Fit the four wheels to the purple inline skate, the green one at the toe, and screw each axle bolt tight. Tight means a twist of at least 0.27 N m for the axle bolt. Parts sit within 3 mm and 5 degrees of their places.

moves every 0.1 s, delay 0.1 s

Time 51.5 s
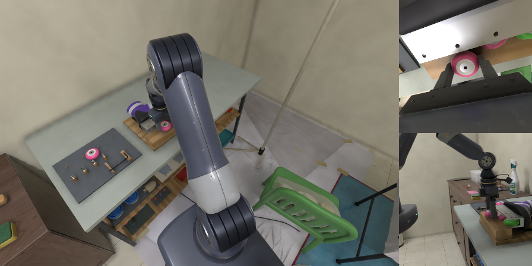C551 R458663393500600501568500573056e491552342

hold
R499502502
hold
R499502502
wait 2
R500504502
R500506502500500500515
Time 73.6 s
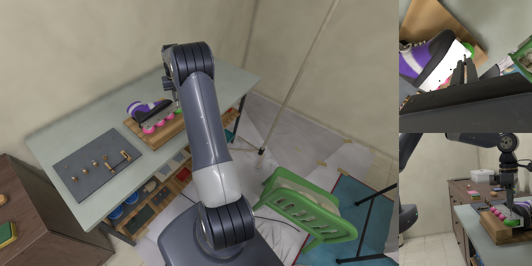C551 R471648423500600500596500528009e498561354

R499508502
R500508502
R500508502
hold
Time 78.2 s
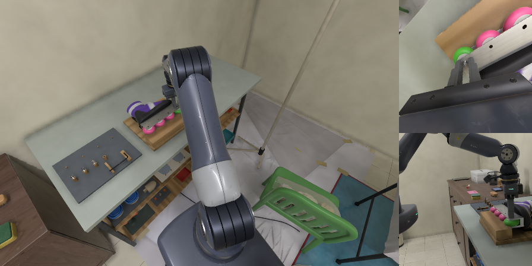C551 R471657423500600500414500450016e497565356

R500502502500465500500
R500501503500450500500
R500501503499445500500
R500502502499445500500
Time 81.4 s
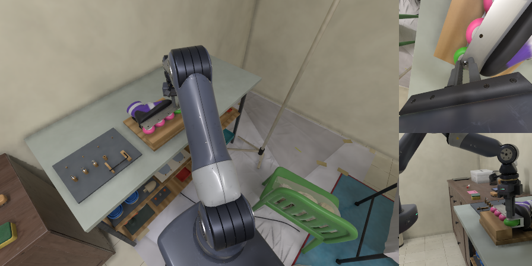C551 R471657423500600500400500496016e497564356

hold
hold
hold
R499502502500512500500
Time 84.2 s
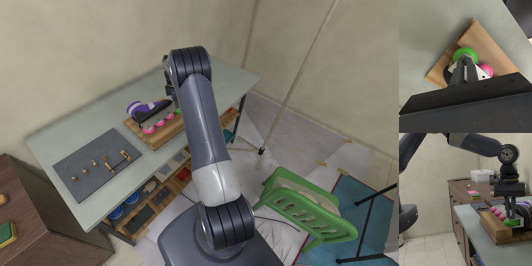C551 R471658423500600500508500400009e497565356

R499502502500555501500
R499502502500555501500
R499502502500555500500
R499501502500543500500
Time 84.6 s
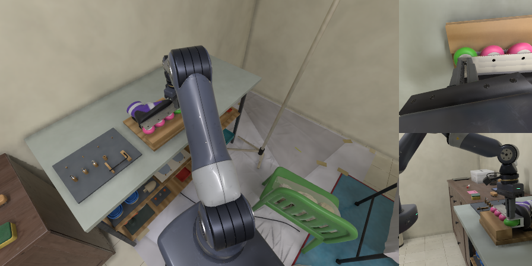C551 R471658423500600500432500426009e497565356

R499501502500521500500
hold
hold
R499501502500500501515
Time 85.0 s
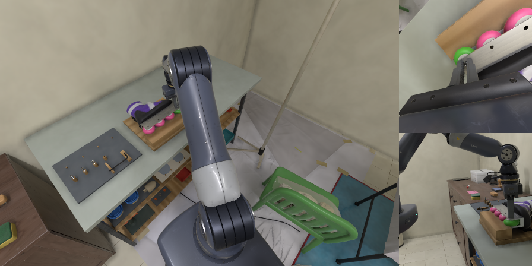C551 R471658423500600500414500449009e497565356

R499501502500500501506
hold
hold
R501502502500496500500
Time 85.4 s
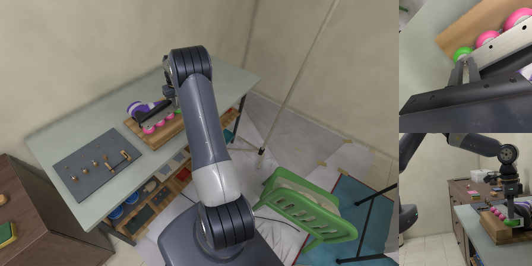C551 R471657423499600500414500449015e498564356

R500502502500477499500
R500502503500457499500
R500502503499447500500
R500502502499445500500
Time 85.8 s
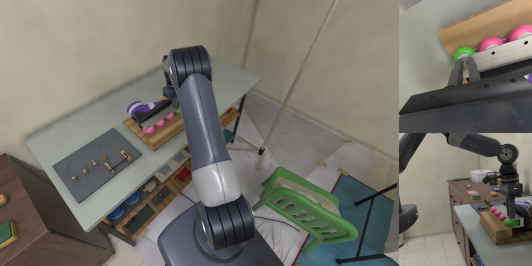C551 R471657423500600501443501418015e498565356

R500502502500445500500
R499502502500446500500
R500502502499445499500
R500502502499446499500
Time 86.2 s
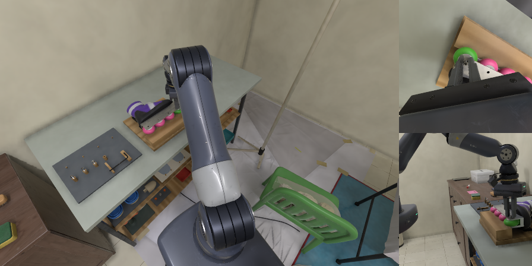C551 R471658423500600501521501402015e497565356

R500502502500446500500
R500502502500445500500
R500502502499445500500
R499502503499446499500
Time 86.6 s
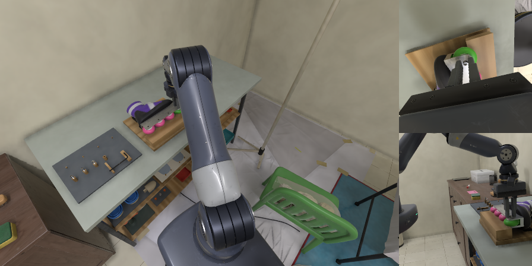C551 R471658423500600501586501449015e498564356

R499502503500446499500
R499501502500446500500
R500501502499445500500
R500502502499445499500
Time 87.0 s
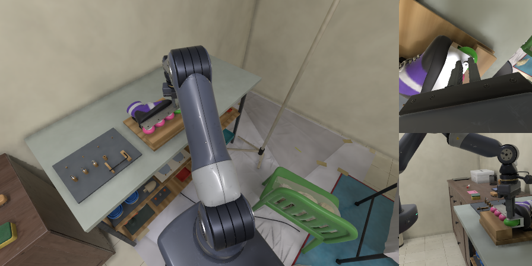C551 R471657423500600501596500527015e498565356

R500502502500445499500
R500502502500445500500
R500502502499445500500
R500502502499445499500
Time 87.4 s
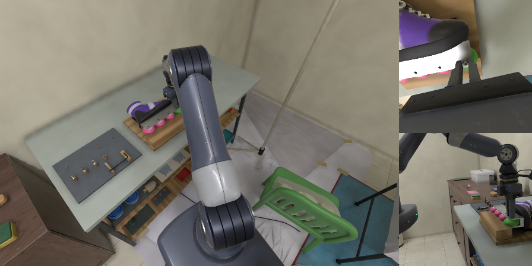C551 R471658423500600501546500589015e498565356

R500502502500446499500
R500502502500446500500
R499502502499446500500
R499502502499445500500
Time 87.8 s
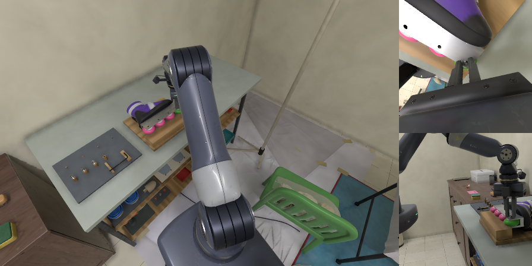C551 R471658423500600501467499595015e498565356

R500502502500445500500
R500501503500445500500
R500501503500445499500
R500502502500449499500
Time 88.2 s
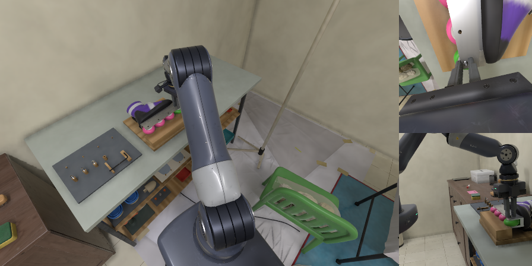C551 R471657423499600500408499540015e497565356

R500502502500468500500
hold
hold
R499502502499500500485
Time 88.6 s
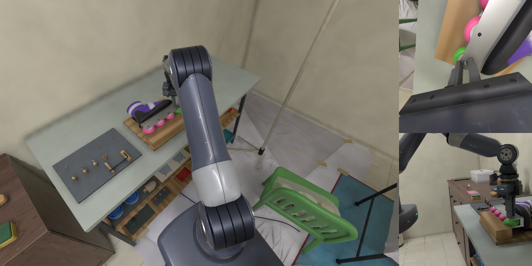C551 R471658423500600501400500503015e498564356

hold
R500502502
hold
R499502502500504500500
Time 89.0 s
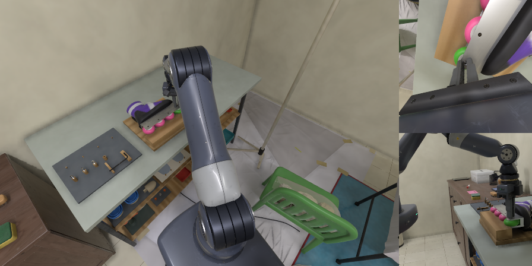C551 R471658423500600500400500503009e497565356

R499502502500523500500
R499502502500543500500
R499502502500553500500
R499502502500555500500
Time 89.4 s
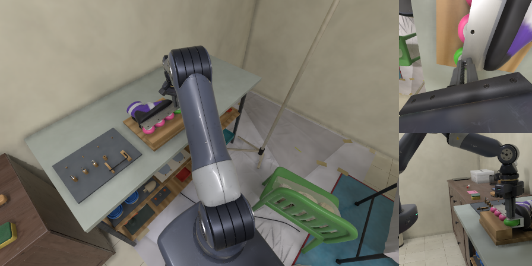C551 R471658423500600500410500544009e497565356

R499502502500554501500
R499502502500554501500
R499502502500554500500
R499502502500555500500
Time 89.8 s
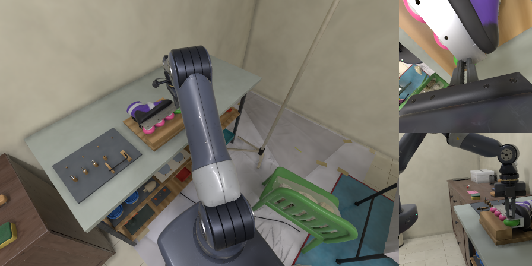C551 R471658423500600500470500596009e497565356

R499502502500555500500
R499502502500555501500
R499502502501554501500
R499502502500554500500
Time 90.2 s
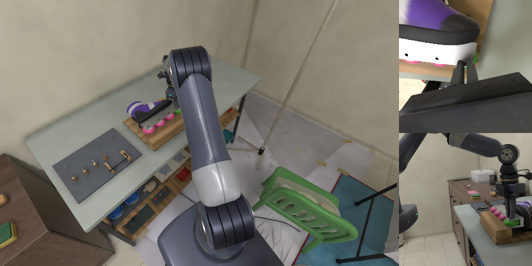C551 R471658423500600500550500587009e497565356

R499502502500555500500
R499502502500555501500
R499502502500554501500
R499502502500554501500
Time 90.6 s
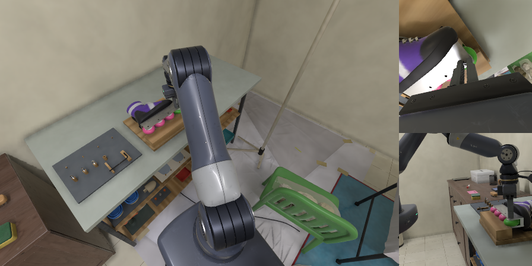C551 R471658423500600500597500523009e497565356

R499502502500554501500
R499502502500555501500
R499502502500555501500
R499502502500555500500
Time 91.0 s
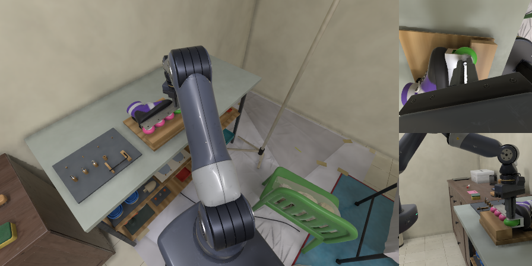C551 R471658423500600500584500445009e497565356

R499502502500555500500
R499502502501554501500
R499502502501554501500
R499502502500555501500
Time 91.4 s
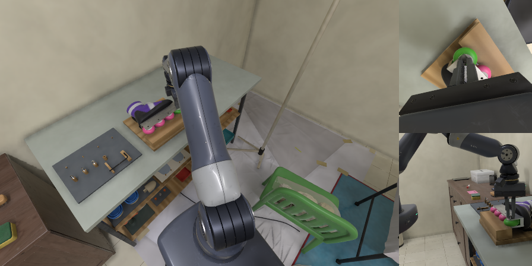C551 R471658423500600501517501401009e497565356

R499502502500555501500
R499502502500554501500
R499502502500554500500
R499502502500551500500
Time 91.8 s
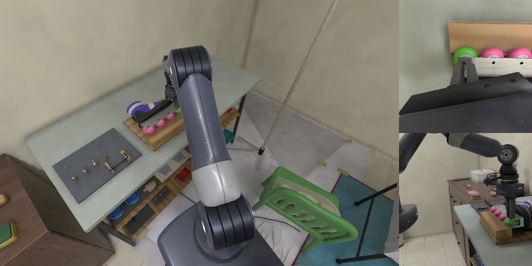C551 R471658423500600500440500420009e497565356

R499502502500532501500
hold
hold
R499502502500500500500
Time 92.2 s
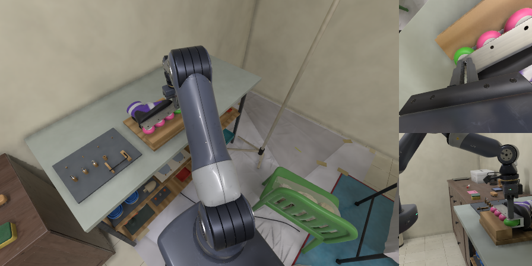C551 R471658423500600500414500449009e497565356

hold
hold
R499502502500499500515
R499502502500499500507
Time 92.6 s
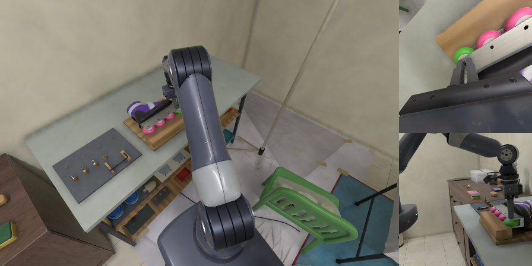C551 R471658423500600501414500449009e497565356

hold
hold
R500501502499496500500
R500501502499477500500
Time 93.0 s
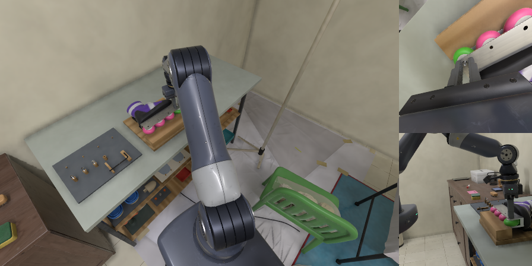C551 R471658423500600501415500448016e497565356

R500502503500456500500
R500502503500446500500
R500502502499444500500
R500502502499444499500
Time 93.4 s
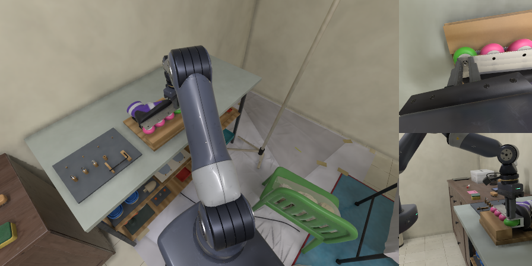C551 R471658423500600501463500407016e497565356

R500502502500444500500
R500502502500444500500
R500502502499444500500
R499502502499444499500
